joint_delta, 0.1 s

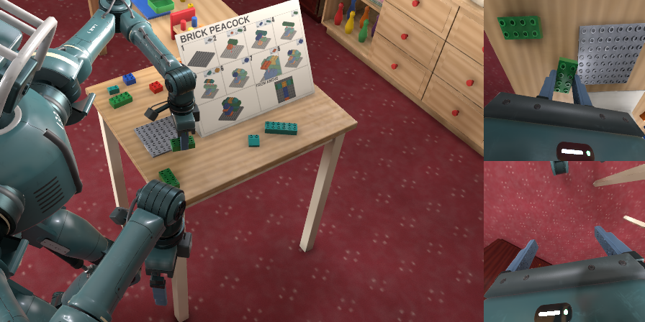R joints 109 47 -88 116 -72 98 -109, 382 -167 213, 0 0 -100, 0 100 0, 110. L joints 98 84 -106 132 85 -83 71, 318 327 57, 0 0 -100, -39 92 0, 31. Torso joints 246. Base. Camera 523 -663 1077, -3 68 -74, 99 10 6

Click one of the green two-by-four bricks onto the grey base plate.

R504499502497504504499500 L533621494537504460483469 T496
